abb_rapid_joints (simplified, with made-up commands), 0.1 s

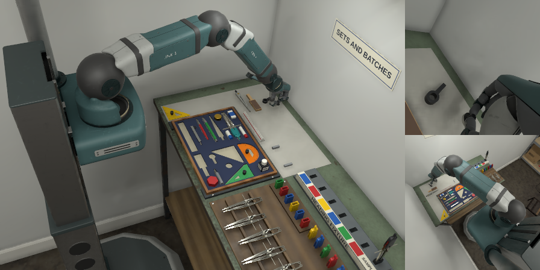R joints -15 80 61 2 -2, 742 191 855, 1 -2 -100, 96 28 0, 0, tips 18 35 106, 19 56 108, 7 44 68. Torso joints 808. Base. Camera -33 -840 1893, 29 66 -70, 93 -38 3
MoveAbsJ [-14.6,79.8,60.8,2.2,-2.5], v10, fine, tool0;
g_MoveTo 0.0;
Set_thumb [17.8,35.4,105.8];
Set_index [18.6,55.9,107.8];
Set_middle [6.6,44.1,67.7];
Set_torso [807.6];
Set_base [0.0,0.0,0.0];

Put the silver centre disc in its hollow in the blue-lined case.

MoveAbsJ [-13.5,73.1,74.2,-4.5,-4.2], v600, fine, tool0;
g_MoveTo 0.4;
Set_thumb [18.6,39.2,104.5];
Set_index [18.9,52.3,106.0];
Set_middle [6.6,44.1,64.7];
Set_base [-0.1,0.0,0.0];
